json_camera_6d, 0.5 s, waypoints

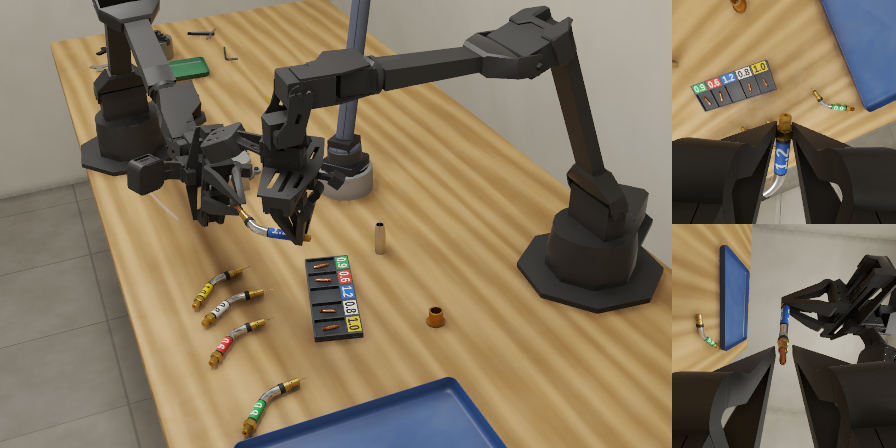R -134 -25 1154, 47 48 -74, 11 -86 -50, 15. L -49 13 1088, 0 82 57, -25 55 -80, 13. Camera 789, -5 -84 -53
{"right": {"position": [-0.134, -0.025, 1.154], "rotation": [0.875, -0.154, 0.459, 0.109, -0.861, -0.497], "gripper": 0.015}, "left": {"position": [-0.049, 0.013, 1.088], "rotation": [0.968, 0.142, -0.208, -0.252, 0.551, -0.796], "gripper": 0.013}}

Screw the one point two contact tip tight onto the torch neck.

{"right": {"position": [-0.134, -0.025, 1.154], "rotation": [0.361, 0.657, 0.662, 0.805, -0.578, 0.136], "gripper": 0.015}, "left": {"position": [-0.049, 0.013, 1.088], "rotation": [0.971, 0.131, -0.202, -0.241, 0.547, -0.802], "gripper": 0.004}}
